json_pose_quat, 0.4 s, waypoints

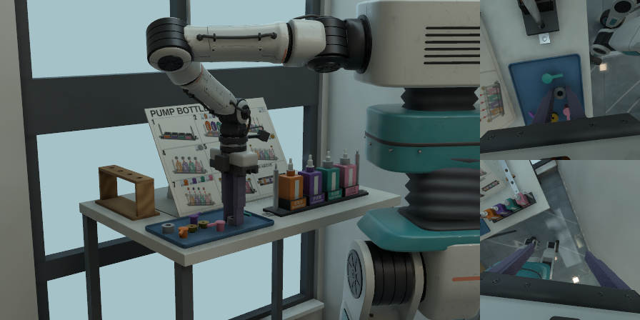R 315 -198 421, 0 0 -100, 0 -100 0, 128. L 244 406 23, 0 0 -100, -85 -53 0, 29. Base. Camera -1168 563 465, 97 -12 -21, -12 -99 0
{"right": {"position": [0.315, -0.198, 0.421], "rotation": [0.000, -1.000, 0.000, 0.000], "gripper": 0.128}, "left": {"position": [0.244, 0.406, 0.023], "rotation": [0.000, 0.875, -0.484, -0.003], "gripper": 0.029}, "base": [0.000, 0.000, 0.000]}

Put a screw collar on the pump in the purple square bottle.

{"right": {"position": [0.315, -0.199, 0.421]}, "left": {"position": [0.251, 0.396, 0.106], "rotation": [-0.001, 0.898, -0.439, -0.002], "gripper": 0.000}}
